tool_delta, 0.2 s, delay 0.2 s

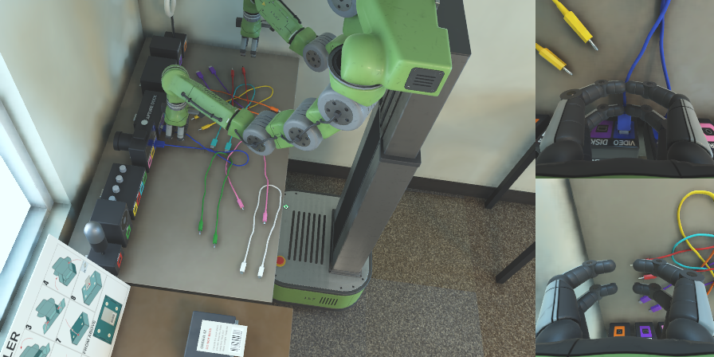R 32 1264 1417, 0 100 0, -12 0 -99, 21, tips 18 -18 131, 18 18 131, -18 18 131, -18 -18 131. L -193 1319 1062, -4 100 3, -13 3 -99, 0, tips 19 6 131, 18 -6 131, -18 -8 131, -18 8 131. Base. Camera 1337, 6 82 56, 100 -8 0

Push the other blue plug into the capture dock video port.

R498500501500500500499t500500500i500500499m500500499r500500499 L506500498500499500500t500486490i500521484m500520485r500479485 B500500500
